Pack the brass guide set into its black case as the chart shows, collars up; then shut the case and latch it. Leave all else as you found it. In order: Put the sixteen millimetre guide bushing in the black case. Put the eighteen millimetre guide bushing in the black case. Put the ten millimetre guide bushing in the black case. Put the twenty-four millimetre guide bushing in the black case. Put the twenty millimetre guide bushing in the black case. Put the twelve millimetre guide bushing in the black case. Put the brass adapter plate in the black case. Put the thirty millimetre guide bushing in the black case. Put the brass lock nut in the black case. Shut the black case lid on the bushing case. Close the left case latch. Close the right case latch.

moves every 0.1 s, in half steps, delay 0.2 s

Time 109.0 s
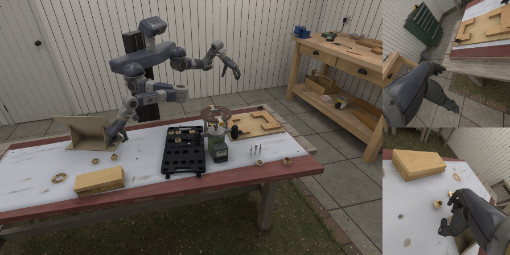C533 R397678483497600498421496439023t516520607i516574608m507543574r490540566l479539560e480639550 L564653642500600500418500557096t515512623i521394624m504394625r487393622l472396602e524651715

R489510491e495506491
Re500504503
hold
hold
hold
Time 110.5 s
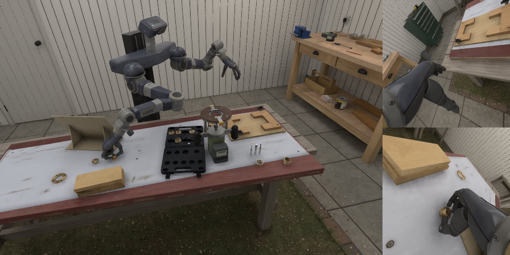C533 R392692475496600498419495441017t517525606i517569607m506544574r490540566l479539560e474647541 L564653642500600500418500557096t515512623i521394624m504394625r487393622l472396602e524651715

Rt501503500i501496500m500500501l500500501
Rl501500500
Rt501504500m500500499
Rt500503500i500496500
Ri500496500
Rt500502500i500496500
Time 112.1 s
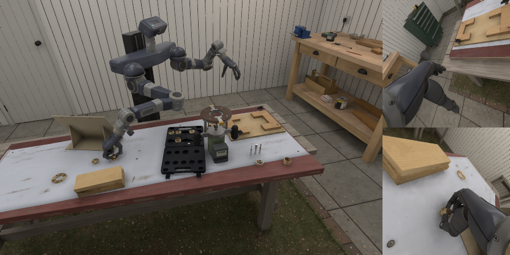C533 R392692475496600498419495441007t518531606i518562608m506543569r490540561l479540555e474646541 L564653642500600500418500557096t515512623i521394624m504394625r487393622l472396602e524651715

R497482500i501494498m500500497r500501498l500500498
R503460500
R525438497498496499500
R553428495497490497500m500501499r499501499l500501499e521462528
R586448493497474495500e529462547
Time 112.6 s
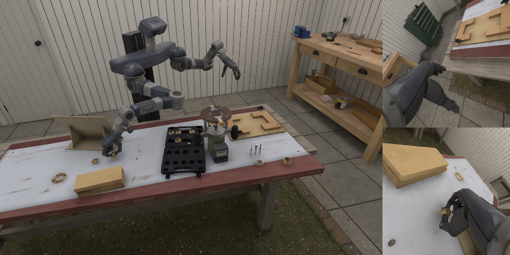C533 R393686475496600497419496441007t518531607i518561608m506543565r491541558l479540553e474645541 L563653642500600500418500557096t515512623i521394624m504394625r487393622l472396602e524651715

R611476490496458492500e530470558
R625494489495454491500t500504498i501494497m500501499r500501499l500501499e530486568
R630498495495456491500e526488573
R628500517496454489500r500501499
R621502544496452489500t500505497i501493496r500501499
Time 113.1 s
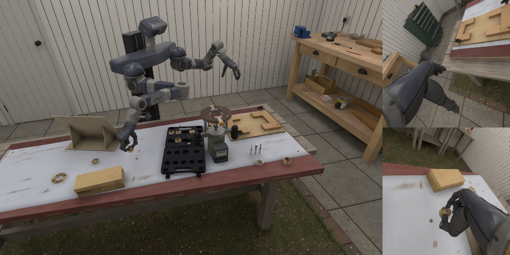C533 R421677472504600493441497419007t518531607i518561608m506545563r490542557l478541551e482637554 L564653642500600500418500557096t515512623i521394624m504394625r487393622l472396602e524651715

R608500573496454489500e515494605
R594498590496456489500t500506497e509490616
R584500594496454489500t500507497i502492496e498492610
R576502588496454489500t500508496i502491495e492500599
R558508568498470493500t500509495i502490494e485506578
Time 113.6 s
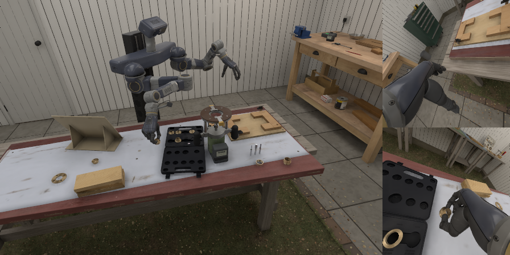C533 R452677489516599493480496402008t518531607i518561608m506545563r490543556l478542551e486634581 L564654642500600500418500557096t515512623i521394624m504394625r487393622l472396602e524651715

R542514547500486497500e486510568
R522510523t500507496i500491495
Rt500504498i500494497m500500499
R496500499501500498500t500503498i500495497
Rm500499500
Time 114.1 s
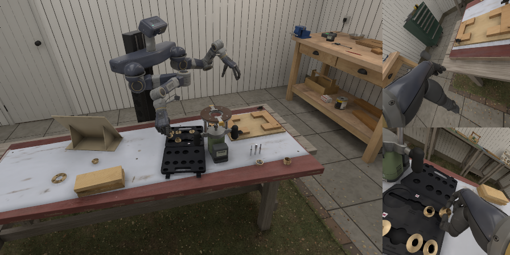C533 R465679503520598495500495400008t518531607i518561608m506545563r490543556l478542551e483636601 L564653642500600500418500557096t515512623i521394624m504394625r487393622l472396602e524651715

Rm500500501
hold
hold
R500518500499500507500
R500534500500500513500
R500532500
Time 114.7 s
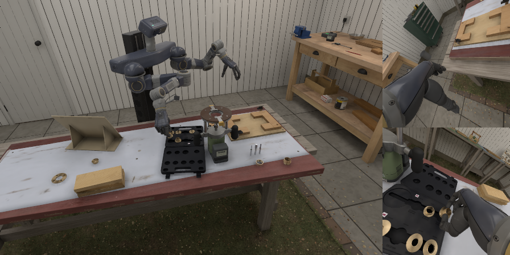C533 R465679503521598495500495400008t518531607i518562608m506545563r490543556l478542551e483635601 L564653642500600500418500557096t515512623i521394624m504394625r487393622l472396602e524651715

R498522499500500503500
R496512499
R493506499
R492502501
R492502501500500503500
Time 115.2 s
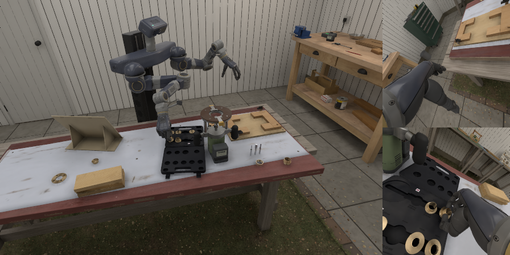C533 R465686503515599495500495400008t518531607i518562608m506545563r490543556l478542551e482641603 L564653642500600500418500557096t515512623i521394624m504394625r487393622l472396602e524651715

R499506502500500516500
R506508499501500527500
R508510499499500527500
R504512498498500522500e493510515
R500508500e496504507
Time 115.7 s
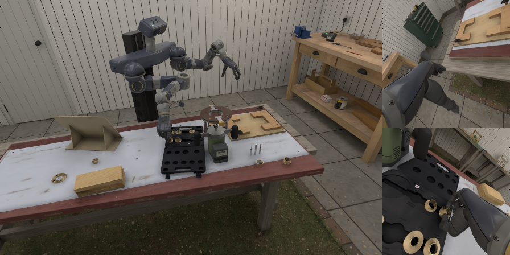C533 R464687503504600496500496400008t518531606i518562608m506545563r490543556l478542551e481642605 L564653642500600500418500557096t515512623i521394624m504394625r487393622l472396602e524651715

R500502500500500503500
hold
R497500500
Rt499502499i501495498
Rt499501500i500498500
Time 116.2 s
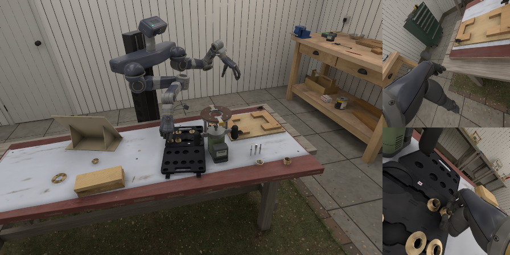C533 R465689503494600495501495400008t518531606i518562608m506545563r490543556l478542551e480644607 L564653642500600500418500557096t515512623i521394624m504394625r487393622l472396602e524651715

R497498500t500499500i500501500
Rt501498500i500502500
R498494499t501496501i500504500
R498480499t500495500i500505499
R494464495500502500500t499491499i499510499m500499505r500499502l500498504
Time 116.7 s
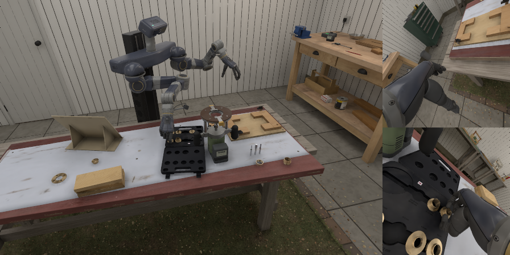C533 R465689503494600495501495400010t518530607i518563608m506545563r490543556l478542551e480644607 L564653642500600500418500557096t515512623i521394624m504394625r487393622l472396602e524651715

R474456479500508500500m500498507r500498506l500499503
R450458460500518500500i499505500m500498508r500499504l501498506e521472442
R430472443498534499500t499499500m500500506r500499503l501499504e522482425
R416488432498546499500r500500502l500500503e519496407
R404496422498552499500l500500502e514506390
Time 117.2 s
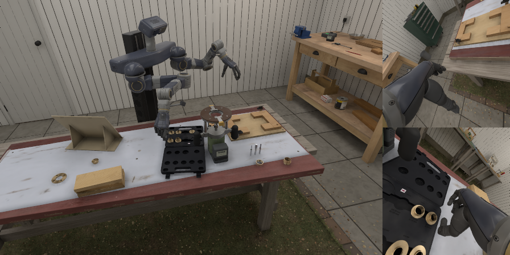C533 R458679497494600495491495401023t517520606i517573607m506543571r490541561l479540556e483639600 L564653642500600500418500557096t515512623i521394624m504394625r487393622l472396602e524651715

R396498418497552497500m500500501r500500502l500500502e505508380
R391500419496552499500r500500502e493512378
R387500426497554500500r500500502e484510381
R379500446497554500500r500500502e474510389
R374500465497554497500e468510399
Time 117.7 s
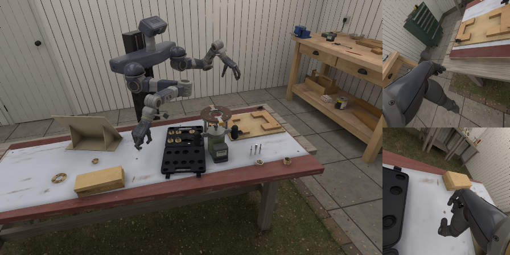C533 R431678476493600497445494417023t516520606i517573608m506544574r490541564l478539559e485639570 L564653642500600500418500557096t515512623i521394624m504394625r487393622l472396602e524651715

R369500486496552499500r500499501e462510410
R365500501497552500500e459510417
R364500508498552499500e450506416
R367500511498552499500e443508418
R384502509497552500500e441506426
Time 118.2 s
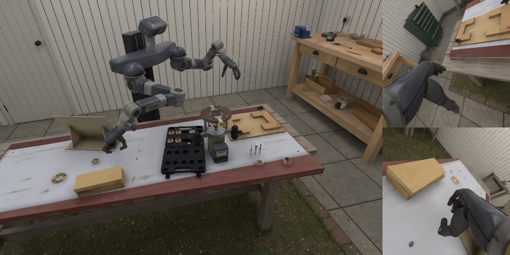C533 R396678470493600499412493454023t516520606i517573608m506544574r490540566l478539559e476641543 L564653642500600500418500557096t515512623i521394624m504394625r487393622l472396602e524651715

R407504507497548500500
R431512506498530499500
R449522505
R472518503
hold
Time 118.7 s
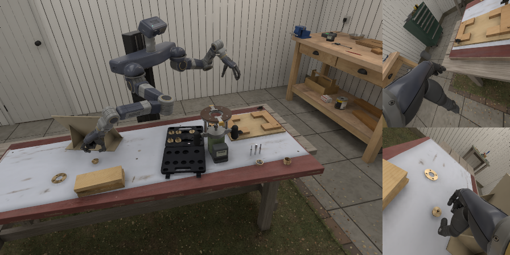C533 R370680472494600500401494491023t516520606i517573608m506544574r490540566l478539559e461643524 L563653642500600500418500557096t515512623i521394624m504394625r487393622l472396602e524651715

hold
hold
R499518494t500504500i500496500
R499534489499500502500t501505500i501495500
R499540489i501495500
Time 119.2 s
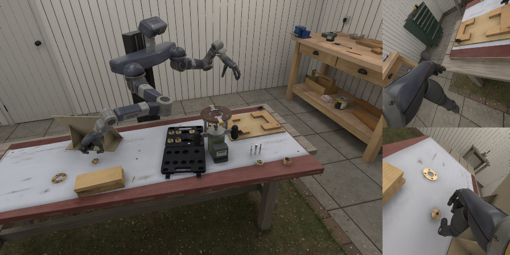C533 R368682472494600500401494490023t516521606i517573608m506544574r490540566l478539559e459644523 L564653642500600500418500557096t515512623i521394624m504394625r487393622l472396602e524651715

R498534493i501495500
R498526499t500502500i500496500e499506502
R499520502
R500512500t500502500
Rt500499500i500498500
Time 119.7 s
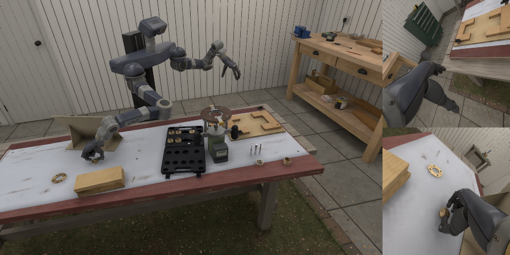C533 R368691470493600499401493490014t517526606i518566608m506544574r490540566l478539559e458649523 L563653642500600500418500557096t515512623i521394624m504394625r487393622l472396602e524651715

Rt501502499i501495498m500500498r500500499l501500499
Rt501506498i501492497m500500497r500500497l501500497
Rt501509498i502491496m500500497
Ri501493498m500500497r500500497
Rt501506499i501495499m500500497r500500497l500500498
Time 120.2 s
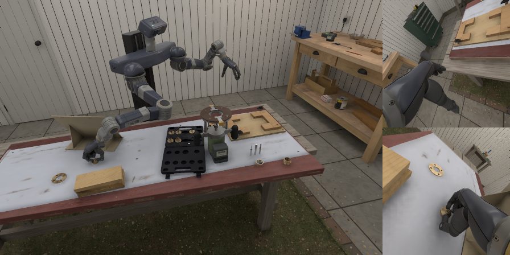C533 R368693470493600499401493490004t518532604i519558605m506543571r490540563l479539557e458649524 L563653642500600500418500557096t515512623i521394624m504394625r487393622l472396602e524651715

Ri501494499m500500497l500500498
Rt501506498i501493497m500500497r500500497l500501498
Rt500507498i501491497m500500497r500500497l501501498
Rt500508497i501491496m500500497l500501498
R499498502m500500497r500501498l500501498
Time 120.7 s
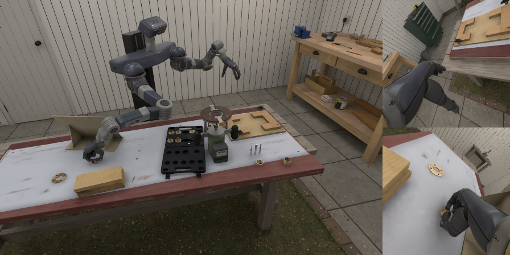C533 R368692470493600499401493490001t518534605i519558607m506544567r490540560l479540554e458649524 L564653642500600500418500557096t515512623i521394624m504394625r487393622l472396602e524651715

R499482502i502491495m500501498
R503460500500498500500
R525438505m500501499r499501499l500501499
R549430509500494500500e535464523
R571448511498476496500
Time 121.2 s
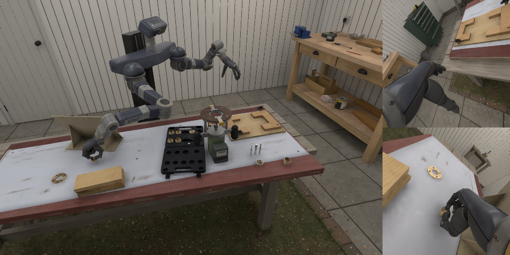C533 R371685470493600499401493489002t518534606i519557607m506545563r490541557l478541552e460646524 L563653641500600500418500557096t515512623i521394624m504394625r487393622l472396602e524651715

R587474514497456495500r500502499
R605492516497450495500
R620498518497450495500e567486596
R627500518497450495500e557480598
R629502520498450493500
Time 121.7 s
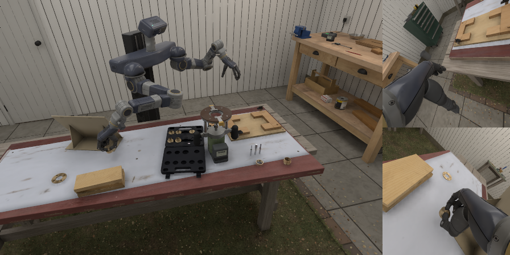C533 R393677473497600495409495459002t518534606i519557607m506545563r490543556l478542551e472640537 L564653642500600500418500557096t515512623i521394624m504394625r487393622l472396602e524651715

R627500521498452493500
R625500524497452495500
R620500536495450493500e522488606
R615500552496448492500e512484605
R607500569498450493500e505488615
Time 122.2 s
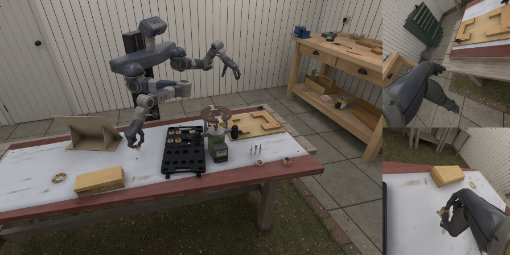C533 R429678479505600492437497422002t518534606i519557607m506545563r490543556l478542551e484637564 L564653642500600500418500557096t515512623i521394624m504394625r487393622l472396602e524651715

R599502581498450493500e495492620
R595502585498450493500e485496620
R594500587498450493500e475500616
R594500587498452493500e464502605
R591500585498452493500e459504598
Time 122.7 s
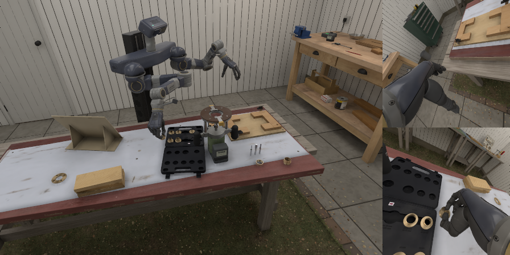C533 R458678499514599494480496402002t518534606i519557607m506545563r490543556l478542551e484635596 L564654642500600500418500557096t515512623i521394624m504394625r487393622l472396602e524651715

R579502574498450493500e464504569
R564504560498452493500e474504551
R552508547498470496500e473504543
R542512537
R522508520501498498500
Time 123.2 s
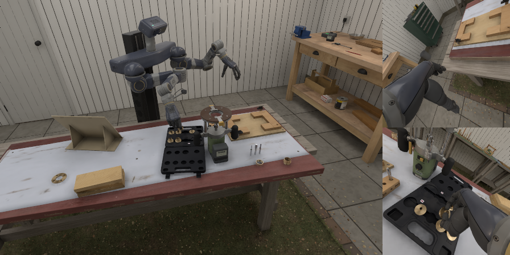C533 R480678519521598498523493403002t518534606i519557607m506545563r490543556l478542551e475636619 L564653642500600500418500557096t515512623i521394624m504394625r487393622l472396602e524651715

hold
R498500499
hold
R497502500500500500500
R497516497499500504500
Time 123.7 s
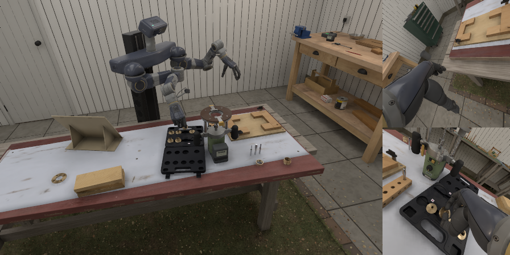C533 R485680523522598499525494403002t518534606i519557607m506545563r490543556l478542551e471637625 L564653642500600500418500557096t515512623i521394624m504394625r487393622l472396602e524651715

R498532496498500509500
R499532494
R498522499
R496510499
R493504499
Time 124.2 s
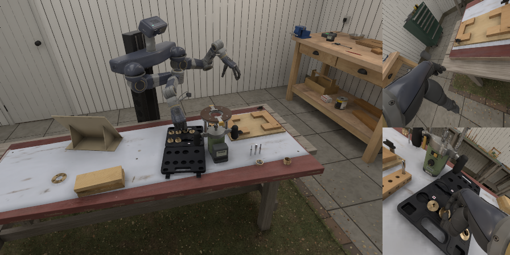C533 R485686522517598498526494404002t518534606i519557607m506545563r490543556l478542551e470641625 L564653642500600500418500557096t515512623i521394624m504394625r487393622l472396602e524651715

R491502498499500502500
R491502498499500504500
R498506499496500515500
R504508501493500525500
R506510502491500526500t500509496i501490494
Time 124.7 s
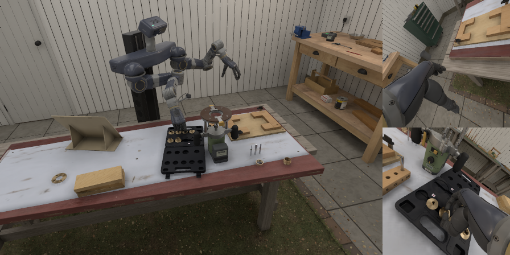C533 R484687522515599498526494404002t518534606i519557607m506545563r490543556l478542551e470642625 L564653642500600500418500557096t515512623i521394624m504394625r487393622l472396602e524651715

R504510501494500521500
R500508500497500510500
R498504499
hold
hold
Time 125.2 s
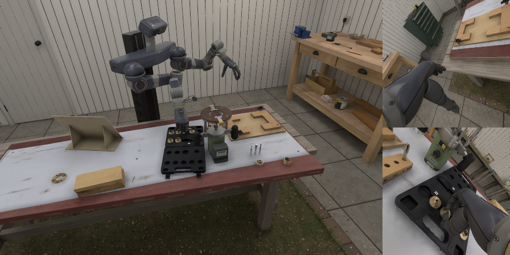C533 R485689522497600492527493404002t517534606i518557607m506545563r490543556l478542551e467645627 L564653642500600500418500557096t515512623i521394624m504394625r487393622l472396602e524651715

R497502500t501505498i501495497
Rt500501500i500499500e500492503
R497500500t500498500i500501500
R497496500t500497500i500503500
R496482499t500495501i499504500
R492468494500502500500t500493500i499509500m500499503r500499502l500499501
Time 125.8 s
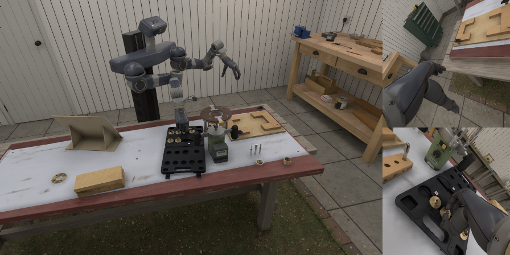C533 R485689522497600492527493404003t517533606i518558608m506545563r490543556l478542551e467644628 L564654642500600500418500557096t515512623i521394624m504394625r487393622l472396602e524651715

R470464473500510500500t500493501i499510500m500500506r500500504l501498505
R447466451501518498500t499495500m500500506r500499503l500499503
R423478432501530498500m500500506r500498506l501498505e547478433
R408492420501538498500m500499505l500499504e551486415
R401498412500540497500m500499504r500500503e551492400
